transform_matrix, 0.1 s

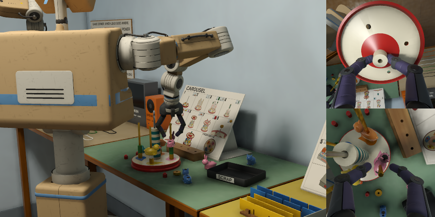R 402 -244 913, 31 13 -94, 41 -91 0, 37, tips 0 -27 146, 0 26 147. L 383 317 1126, 0 0 -100, 76 66 0, 22, tips 0 19 146, 0 -20 146. Base. Camera -1337 -720 1356, 94 27 -18, 27 -96 -3
right matrix: 0.858 0.412 0.307 0.402 0.390 -0.911 0.135 -0.244 0.335 0.004 -0.942 0.913; gripper: 0.037; thumb: 0.000 -0.027 0.146; index: 0.000 0.026 0.147
left matrix: -0.655 0.755 0.000 0.383 0.755 0.655 0.001 0.317 0.001 0.001 -1.000 1.126; gripper: 0.022; thumb: 0.000 0.019 0.146; index: 0.000 -0.020 0.146
base: 0.000 0.000 0.000

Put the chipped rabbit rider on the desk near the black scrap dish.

right matrix: 0.856 0.413 0.311 0.401 0.390 -0.911 0.137 -0.244 0.340 0.004 -0.941 0.887; gripper: 0.038; thumb: 0.000 -0.028 0.147; index: 0.000 0.027 0.147
left matrix: -0.655 0.755 0.000 0.383 0.755 0.655 0.000 0.317 0.000 0.000 -1.000 1.127; gripper: 0.007; thumb: 0.000 -0.003 0.136; index: 0.000 0.012 0.130
